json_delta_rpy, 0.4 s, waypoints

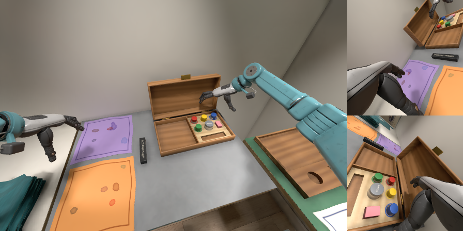R 619 -357 91, -1 2 -100, 60 80 1, 96, tips 15 -36 107, 21 130 107, 4 129 109. L 502 250 169, 0 0 -100, -91 42 0, 96, tips 15 12 123, 21 -106 124, 4 -106 125. Base. Head -14 43. Camera 174 -20 523, 70 -18 -69, -25 -97 0

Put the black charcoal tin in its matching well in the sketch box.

{"right": {"position": {"x": -5.4, "y": 23.8, "z": -0.8}, "rotation": {"roll": 0.0, "pitch": 0.0, "yaw": -3.0}, "thumb": {"thumb_x": 0.0, "thumb_y": 4.0, "thumb_z": 4.0}, "index": {"index_x": 0.0, "index_y": -5.0, "index_z": 4.0}, "middle": {"middle_x": 0.0, "middle_y": -6.1, "middle_z": 4.7}}, "base": {"forward": 0.0, "left": 0.2, "turn_left": 0.0}}
